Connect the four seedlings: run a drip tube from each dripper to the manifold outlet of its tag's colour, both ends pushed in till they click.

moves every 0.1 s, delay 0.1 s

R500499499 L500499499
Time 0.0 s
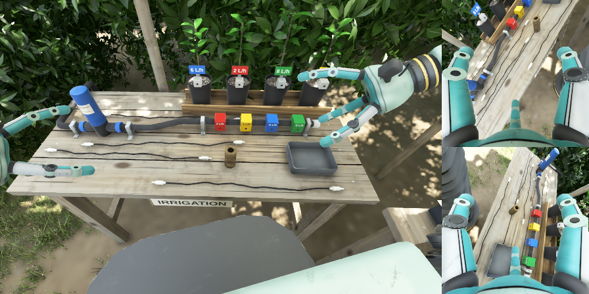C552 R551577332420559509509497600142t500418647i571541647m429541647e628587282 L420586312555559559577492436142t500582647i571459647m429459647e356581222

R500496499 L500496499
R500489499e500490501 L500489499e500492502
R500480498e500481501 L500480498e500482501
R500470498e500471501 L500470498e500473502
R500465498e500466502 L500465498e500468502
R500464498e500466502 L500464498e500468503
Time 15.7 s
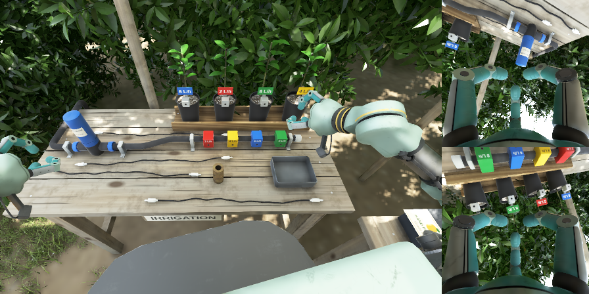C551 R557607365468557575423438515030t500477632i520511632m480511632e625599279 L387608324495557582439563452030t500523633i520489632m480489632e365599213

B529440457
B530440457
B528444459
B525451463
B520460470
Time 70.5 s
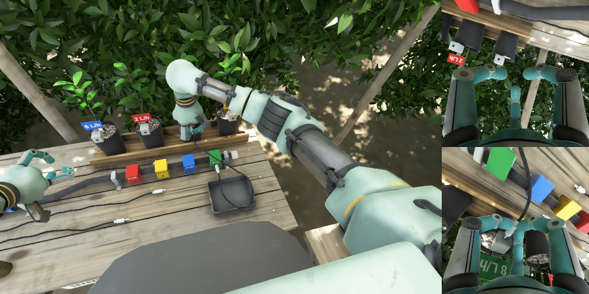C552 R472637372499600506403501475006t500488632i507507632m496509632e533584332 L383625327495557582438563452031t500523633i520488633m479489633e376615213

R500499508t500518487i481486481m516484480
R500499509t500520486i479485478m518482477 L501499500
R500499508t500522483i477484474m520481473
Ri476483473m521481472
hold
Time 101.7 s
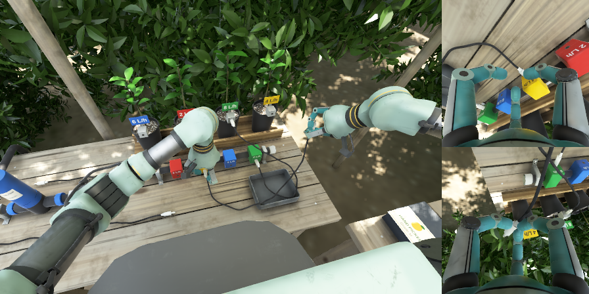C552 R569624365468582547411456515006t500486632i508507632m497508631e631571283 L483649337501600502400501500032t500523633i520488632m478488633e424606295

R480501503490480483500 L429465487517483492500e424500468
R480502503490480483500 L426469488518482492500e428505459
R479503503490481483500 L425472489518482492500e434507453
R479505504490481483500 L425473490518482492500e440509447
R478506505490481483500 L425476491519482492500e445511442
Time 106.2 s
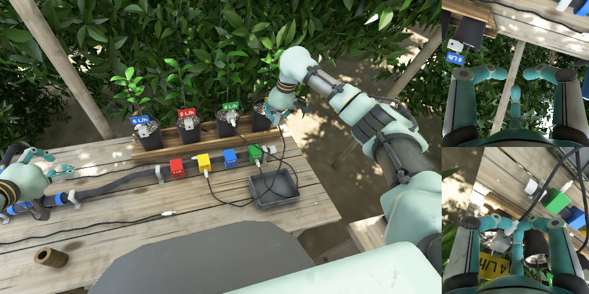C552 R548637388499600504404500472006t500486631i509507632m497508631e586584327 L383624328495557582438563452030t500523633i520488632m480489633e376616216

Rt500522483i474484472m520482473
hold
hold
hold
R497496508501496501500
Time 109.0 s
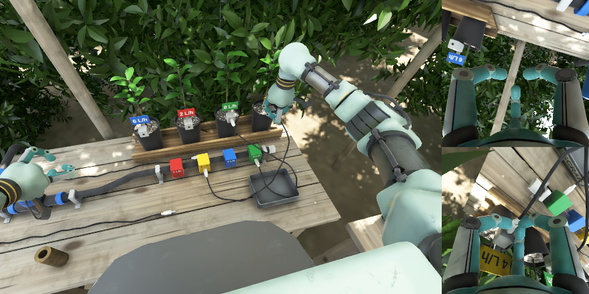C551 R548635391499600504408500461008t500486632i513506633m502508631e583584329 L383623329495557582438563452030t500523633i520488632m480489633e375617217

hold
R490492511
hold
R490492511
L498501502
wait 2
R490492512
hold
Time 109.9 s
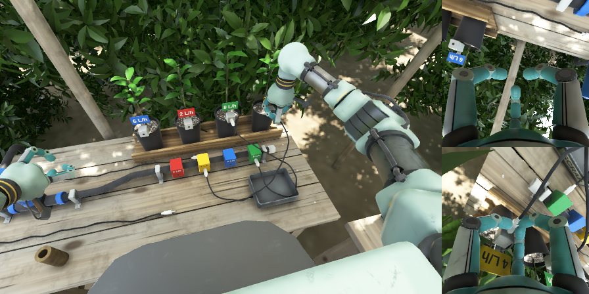C551 R548635392499600504408501461008t500487632i513506633m502508631e582584329 L383623329495557582438563452030t500523633i520488632m480489633e375617218

R489492513
hold
hold
R489492513
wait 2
R489495513
R489499513
R489502513
R489505513
hold
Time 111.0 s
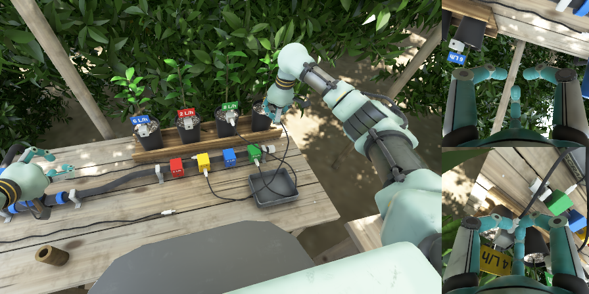C551 R548636393499600505408501462009t500487632i514506633m503508631e581584330 L382623329495557582438563453030t500523633i520488632m480489633e375617218

hold
hold
hold
hold
R489501512
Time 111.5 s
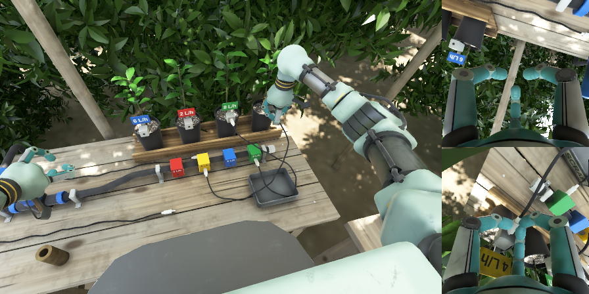C551 R548637393499600506408501461009t500487631i514506633m503508631e581585330 L382623330495557582438563452030t500523633i520488632m480489633e375617219

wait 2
R488499512
R487497512
R486496511
R485494511
hold
R485495511
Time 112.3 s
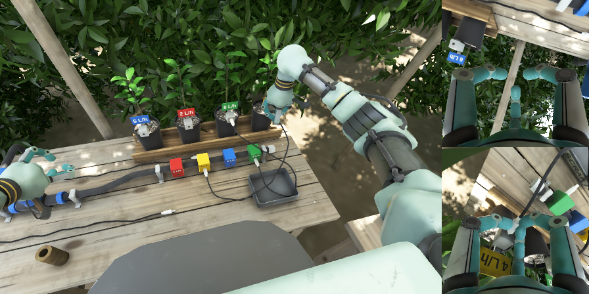C551 R548636393499600505408501462009t500487632i514506633m503508631e581584330 L382623329495557582438563452030t500523633i520488632m480489633e375617218

hold
hold
R488496512
R490496512
R492496513
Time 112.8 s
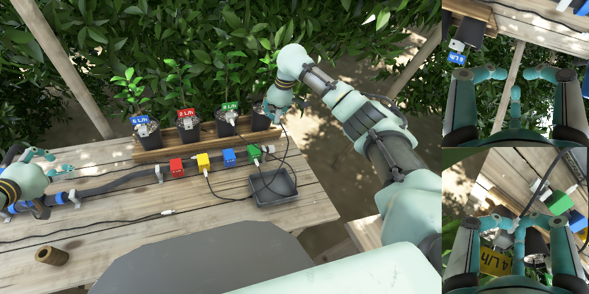C551 R548636393499600505408501462009t500487632i514506633m503508631e581584330 L382623329495557582438563452030t500523633i520488632m480489633e375617218

R494496513
R494496513
hold
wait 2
R492496513
R491496513
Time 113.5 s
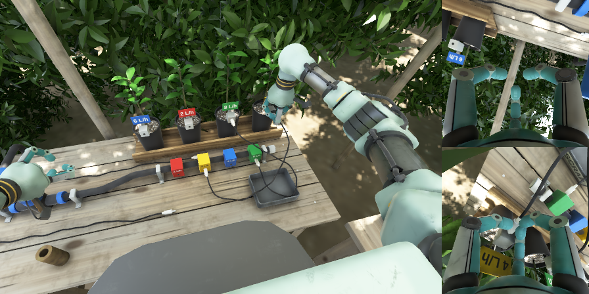C551 R549636393499600505408501461009t500487632i515506633m503509631e582584330 L383623329495557582438563452030t500523633i520488632m480489633e376617218

R489496513
R488496513
R488496514
hold
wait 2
R489497512
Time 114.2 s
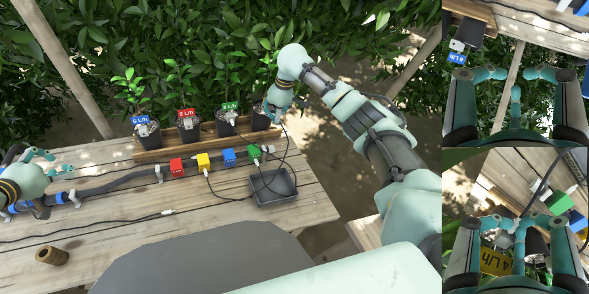C551 R548636393499600505408501461009t500487632i515506633m503509631e581584331 L382623329495557582438563452030t500523633i520488632m480489633e375617219

R488498509
R488499507
R488499505
R488500503
R488499502
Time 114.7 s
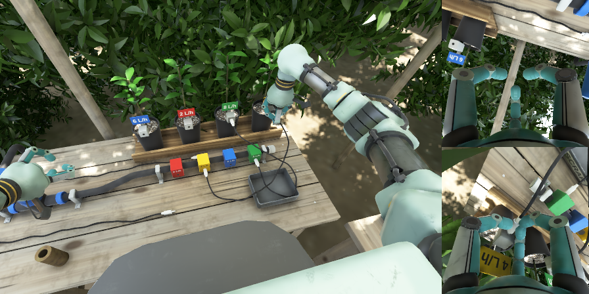C551 R548636392499600506408501462009t500487632i514506633m503508631e582584329 L382623329495557582438563452030t500523633i520488632m480489633e375617218

R488499502
hold
hold
hold
R495499501500499500500i469484471m517482473
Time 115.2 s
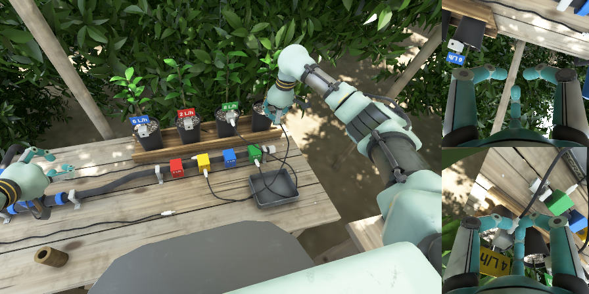C552 R548636391499600505408501462008t500486632i514506633m502508631e583584328 L383623329495557582438563452030t500523633i520488632m480489633e375616217

R499499499500500500500t500517488i475488479m511486481
R500499499t500504496i491497493m496495494
R500499499t500494501i503504500m483503501
Rt500492501i506504500m482504502
Rt500492501i507504500m482504503
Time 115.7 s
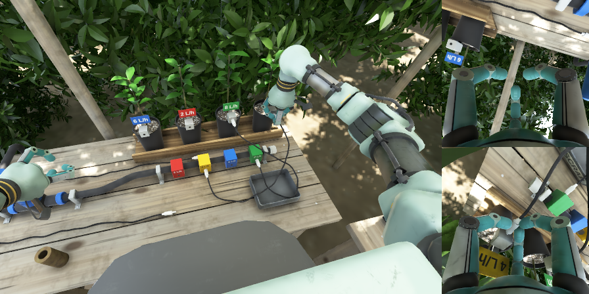C552 R549636390499600506408501462018t500482632i516509633m490510631e586584326 L383624328495558582439563452030t500523633i520488632m480489633e377616215

R501498497t500496501i505503500m489502502
R502498494t500499500i501501500m491500501
R501498493t500501500m493498501
R501498493i499499500m495497501
Rt500501500
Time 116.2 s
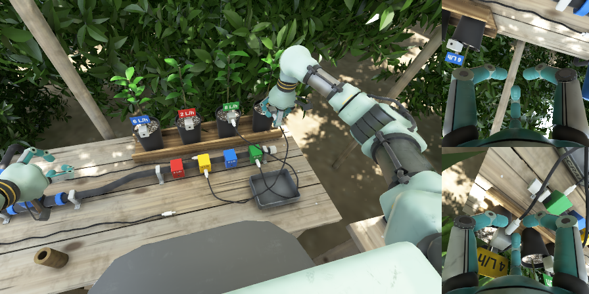C552 R549636388499600506408501462030t500478633i519511632m478512633e587584325 L383624328495557582439563452030t500523633i520488632m480489633e376616215

R501499496m499497500
R501499497m501497499
Rm502497499
Rm503498499
Rm504498499
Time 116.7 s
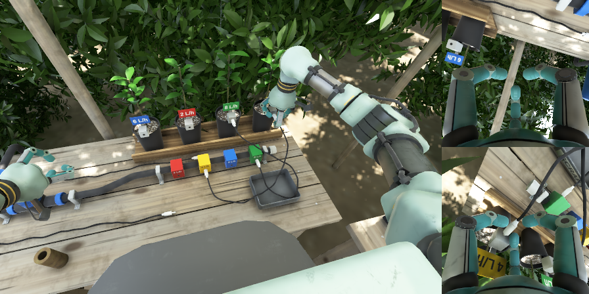C552 R549636388499600505408501462028t500479633i519511632m478510633e588584325 L383624328495557582439563452030t500523633i520488632m480489633e376616215

hold
Rm503499500
Rt500504500i497498500m505499500
R501498498500503500500i496498500m505499500
R501498497500505500500t500504500i496498500m505498500
R501498497500506500500t500504500i496498500m505498500
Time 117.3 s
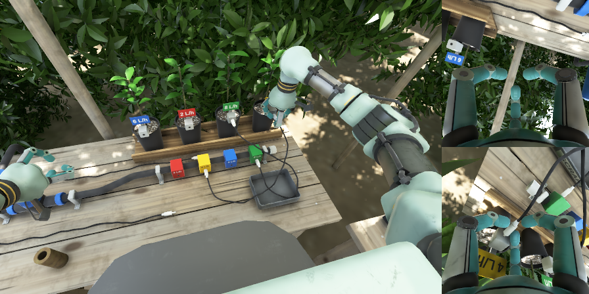C552 R549636387499600505407501463020t500482633i516509632m485509633e588584325 L383624328495557582439563452030t500523633i520488632m480489633e376616215

Rt500504500i496498500m500500499
Rt500499500i496498500m499500499
Ri496498500
Ri496497500
Ri496497500
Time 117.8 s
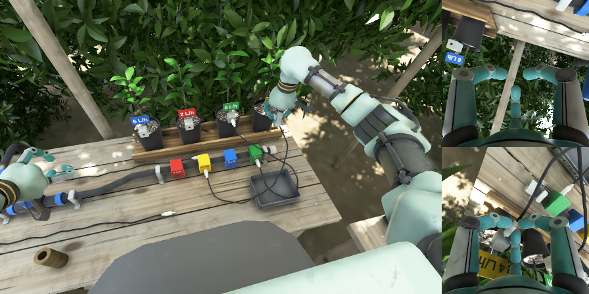C552 R549636387499600505406501467015t500483633i511506633m485509632e588584325 L383624328495557582439563452030t500523633i520488632m480489633e376616215

Ri496497500
Rt500505497i495497496m505497497
Rt500505498
hold
Rt500504498i496497496m504497498
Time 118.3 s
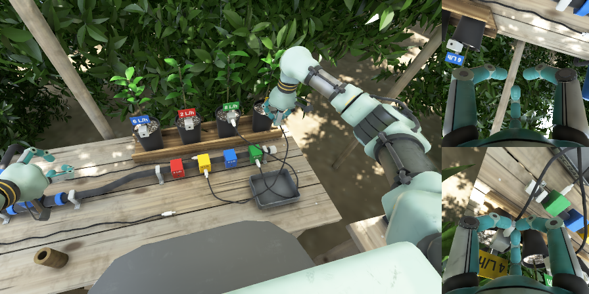C552 R549636387499600505406501467010t500484632i507505632m488508631e588584325 L383624328495557582439563452030t500523633i520488632m480489633e376616215

Rt500505498i495496496
Rm505496497
Rt500506497i494495495m505495496
Rt500504498i495496496m504496497
Rt500501499i499499499m500499499
Rt500499500i501500500m498500500
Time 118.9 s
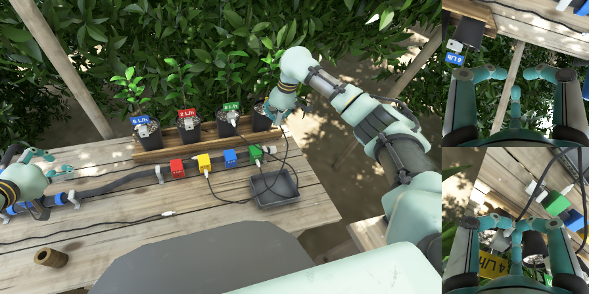C552 R549636387499600505406501467008t500485632i506506632m490509631e588584325 L383624328495557582439563452030t500523633i520488632m480489633e376616215

Rt500497500i503501500m497501500
Rt500497500i503501500m496501500
Ri503501500
Rt500501500i506503500m499500501
Rt500501500i506502500m499499501
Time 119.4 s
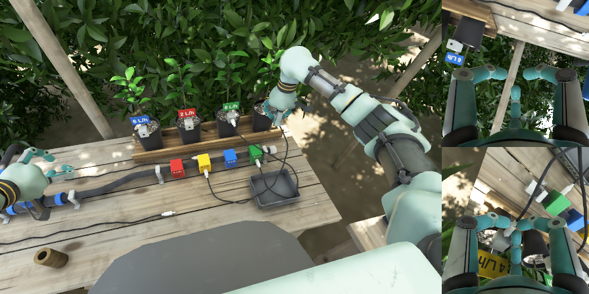C552 R549636387499600505406501467015t500481632i509507632m487510631e588584325 L383624328495557582439563452030t500523633i520488632m480489633e376616215

Rm499499501
hold
Rm499500501
R500501499
R500502500
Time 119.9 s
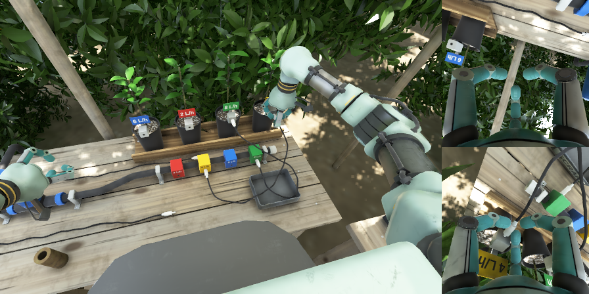C552 R549636387499600505406501467018t500482632i515509632m485509632e588584325 L383624328495557582439563452030t500523633i520488632m480489633e376616215

hold
hold
hold
hold
Rt500505500i496497500m504497500
Rm500499500
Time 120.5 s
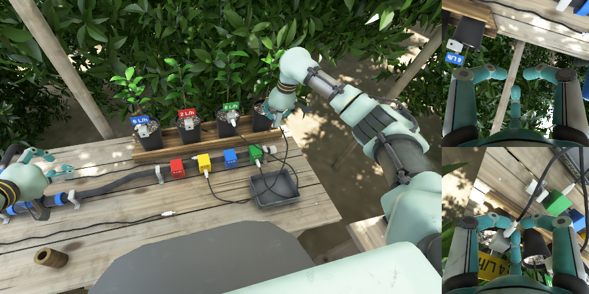C552 R549637387499600505406501467017t500483632i514508632m486509633e587585325 L383624328495557582439563452030t500523633i520488632m480489633e376616215

Rt500499500
Rt500498500i496497500
Ri496497500
Ri496497500
Rt500509495i490494492m511493493
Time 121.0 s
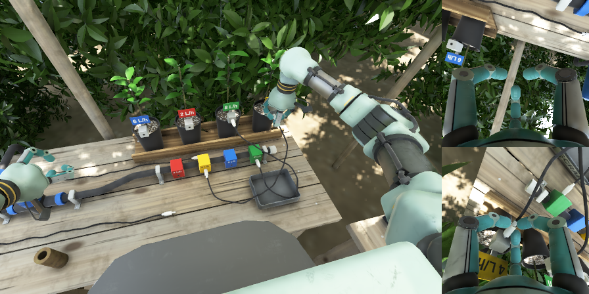C552 R549637387499600505406501467014t500482633i509506633m485509633e587585325 L383624328495557582439563452030t500523633i520488632m480489633e376616215

R501499499t500517488i481489480m521488482
Rt500523482i476485471m526485473
Rt500521484i478485474m522484476
Rt500521485
Ri478484475
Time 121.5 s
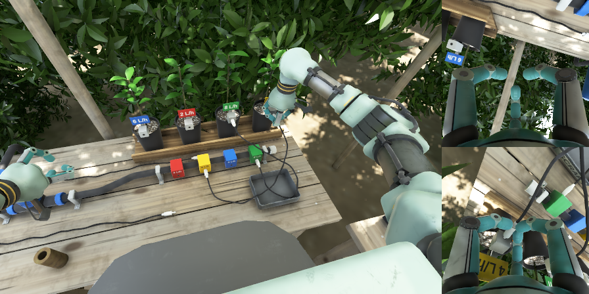C552 R549637387499600505406501467005t500486631i505506630m494508630e587585325 L383624328495557582439563452030t500523633i520488632m480489633e376616215

Rt500521485
hold
Rt500521484i477484473m521483475
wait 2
R498498500500498500500
R495497501500496500500
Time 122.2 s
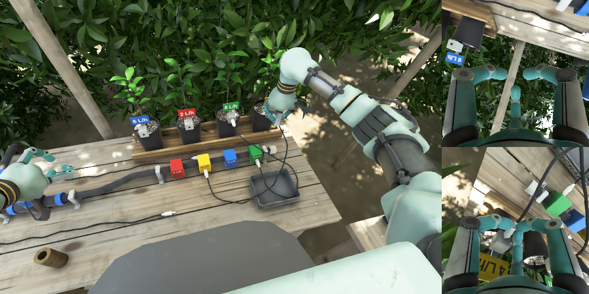C552 R549637387499600505406501467005t500487631i505506631m494509631e587585325 L383624328495557582439563452030t500523633i520488632m480489633e376616215

R493496502500494500500
R491496503500494500500
R491496505
R491496506
R492496506501498501500
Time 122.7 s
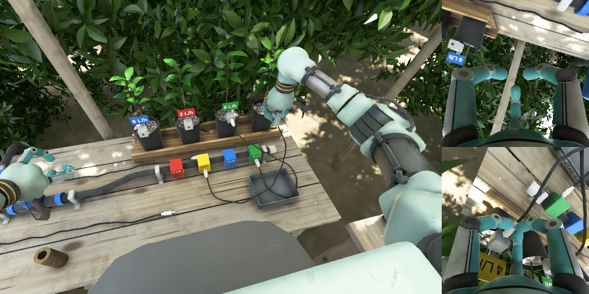C552 R548637388500600504407501462005t500486631i505506631m494508631e585585327 L383623328495557582438563452030t500523633i520488632m480489633e376616216

hold
hold
hold
R491495507
R490494508
R489493510
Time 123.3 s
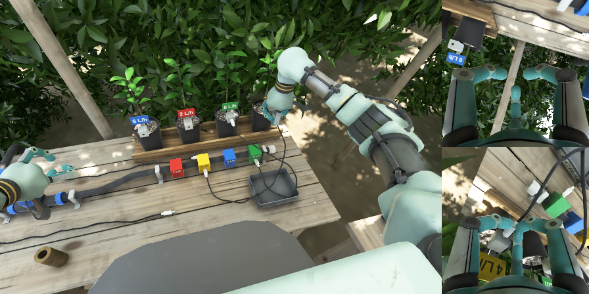C552 R548637389499600505408501462005t500486631i505506631m495508631e584585327 L383624329495557582438563452030t500523633i520488632m480489633e376616217

R489493511
R489493512t500522483i476483472
R489493513
hold
hold
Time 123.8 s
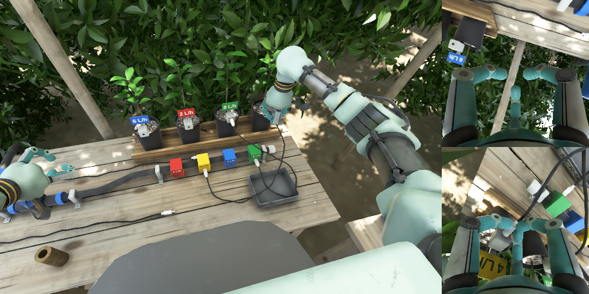C551 R547637391499600505407501462005t500486632i505506631m495508631e582584329 L382623329495557582438563452030t500523633i520488632m480489633e375617217

hold
hold
R495497504500499500500t500521484i478485475m519485477 L495501499498498500500
R500498500500500500500t500510493i491492489m507492490 L491501495497497499500
R501499499t500496500i508502499m492501499 L485500490494495498500
R500498498t500491501i514505501m486505501 L481499485492493497500
